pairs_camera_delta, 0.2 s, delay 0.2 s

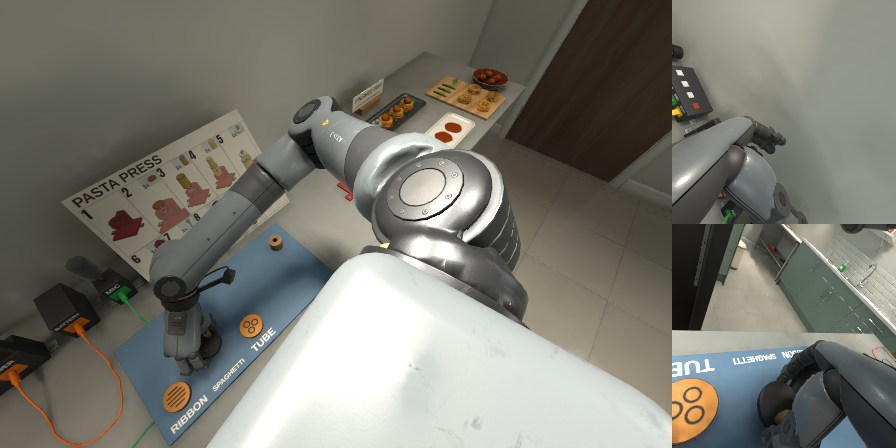R -283 267 602, -1 57 82, -5 82 -57, 51, tips 17 9 124, 26 77 125, 6 76 124, -13 40 60. L -509 163 116, 7 -84 54, 93 -14 -34, 96, tips 17 13 122, 29 -106 123, 6 -107 125, -18 -107 121. Base. Head -56 55. Camera 683, 0 -57 -82

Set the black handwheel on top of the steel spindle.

R: position x=+18 y=-41 z=-13 rotation rx=+0.0 ry=+2.2 rz=+3.3 grip=-15 thumb thumb_x=+1 thumb_y=+14 thumb_z=-1 index index_x=-1 index_y=-8 index_z=-1 middle middle_x=+0 middle_y=-8 middle_z=-2 ring ring_x=+0 ring_y=+1 ring_z=-3 | L: position x=+0 y=+0 z=+0 | base forward=+0 left=+0 turn_left=+0.0 | head pan=+0.1 tilt=-0.1
